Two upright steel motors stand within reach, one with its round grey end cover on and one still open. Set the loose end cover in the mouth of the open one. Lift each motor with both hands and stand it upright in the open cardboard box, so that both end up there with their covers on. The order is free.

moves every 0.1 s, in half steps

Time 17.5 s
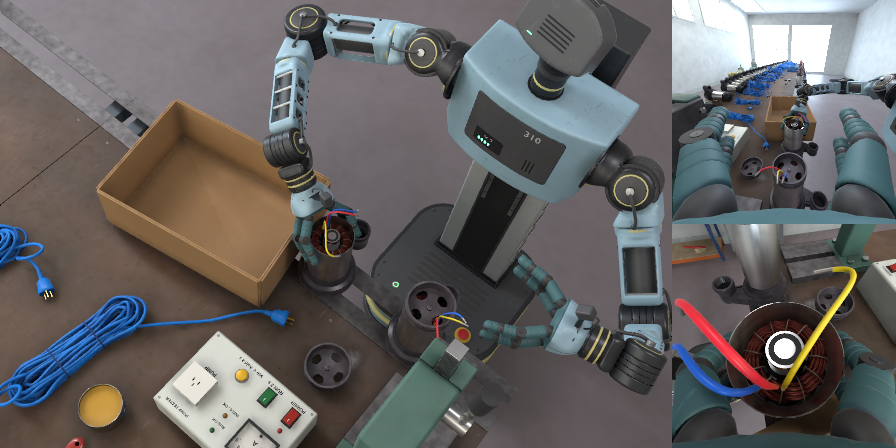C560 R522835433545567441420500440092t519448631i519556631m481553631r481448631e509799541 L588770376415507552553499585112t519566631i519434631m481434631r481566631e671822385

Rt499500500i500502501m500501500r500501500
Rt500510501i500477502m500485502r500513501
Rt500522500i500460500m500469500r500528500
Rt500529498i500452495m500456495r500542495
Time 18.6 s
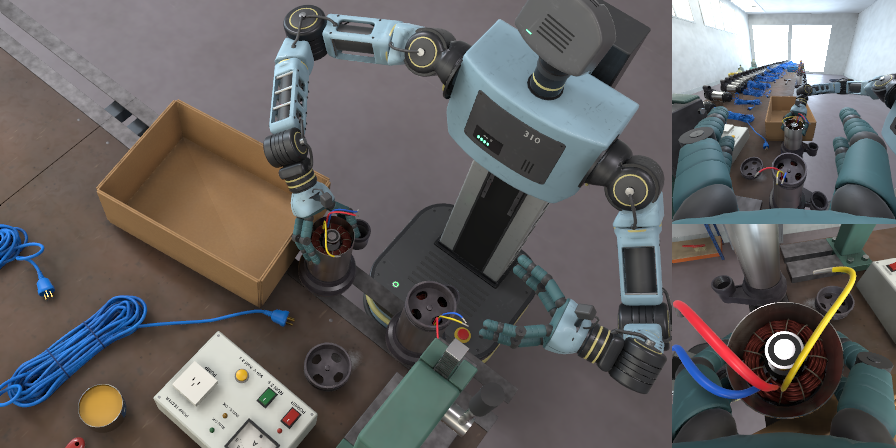C560 R522835433544567441420500440086t518451631i519552632m481551632r481450631e508799541 L588770376415507553553499585112t519566631i519434631m481434631r481566631e671822385

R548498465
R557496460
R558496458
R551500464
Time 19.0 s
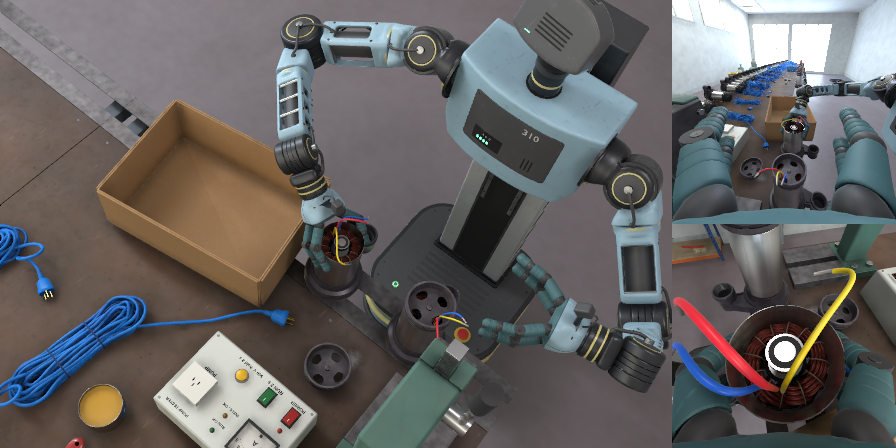C560 R528834428544567441420500440085t518451631i519552631m481552631r481451631e508802536 L588770376415507552552499585112t519566631i519434631m481434631r481566631e671822385

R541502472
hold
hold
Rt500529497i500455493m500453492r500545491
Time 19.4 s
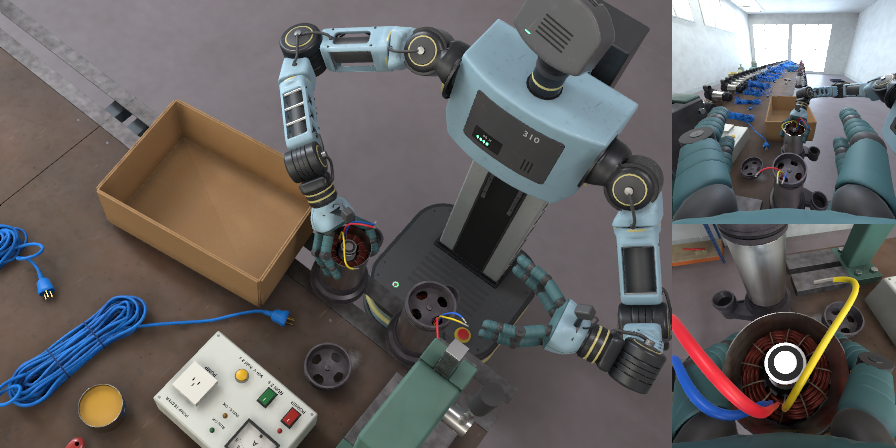C560 R532835424545567441420500440082t518454630i519551631m481552631r481451631e507804533 L588770376415507552552499585112t519566631i519434631m481434631r481566631e671822385

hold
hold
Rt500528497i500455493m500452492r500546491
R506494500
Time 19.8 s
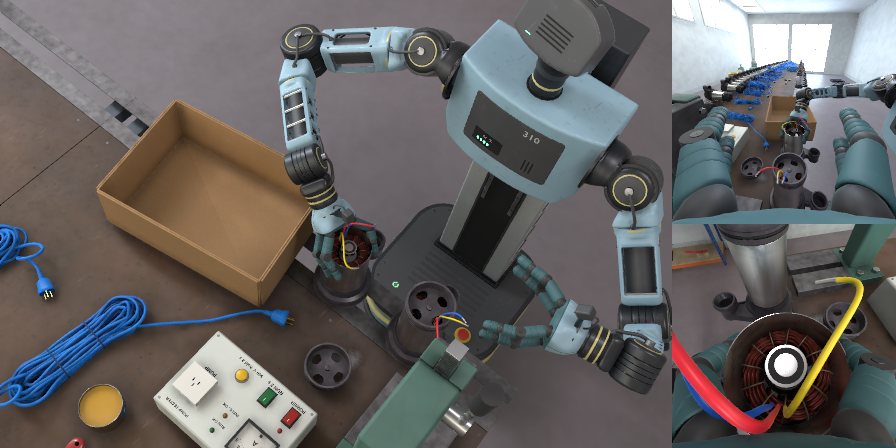C560 R532835424546566441420501439079t518456630i519551630m481553631r481452631e508805533 L588770376415507552552499585112t519566631i519434631m481434631r481566631e671822385

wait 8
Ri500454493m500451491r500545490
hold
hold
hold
